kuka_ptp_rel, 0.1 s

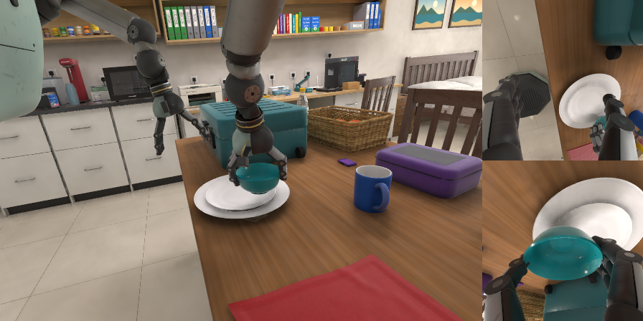R joints 93 -9 -115 85 -48 -7 34, 480 199 100, 18 30 -94, -87 50 0, 102, tips 0 -61 145, 23 52 147, 0 59 147, -23 60 147. L joints 26 111 -51 139 -50 -9 -67, 318 431 157, 20 -4 -98, 96 -17 21, 126, tips 0 76 144, 23 -74 147, 0 -74 147, -23 -74 147. Torso joints 739. Camera 291 -343 355, 25 90 -35, 95 -29 -8

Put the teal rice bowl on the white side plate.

R: PTP_REL {A1 -0.78, A2 -2.63, A3 0.37, A4 -2.22, A5 -0.67, A6 -0.11, A7 0.56}
R: GRIP(87.6)
